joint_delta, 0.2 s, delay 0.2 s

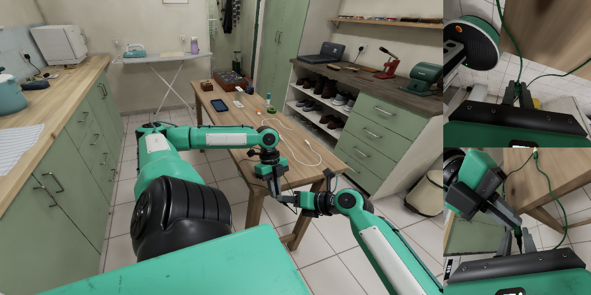R joints 61 -20 -79 61 97 -56 169, 407 415 36, -40 70 -58, 83 2 -55, 24. L joints -35 72 30 118 98 -78 116, 396 450 31, 8 -44 -89, 98 17 1, 13. Torso joints 581. Camera 80 87 567, 24 76 -60, 95 -30 0

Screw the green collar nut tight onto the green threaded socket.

R551526422608340594474501 L500500501501500499500487
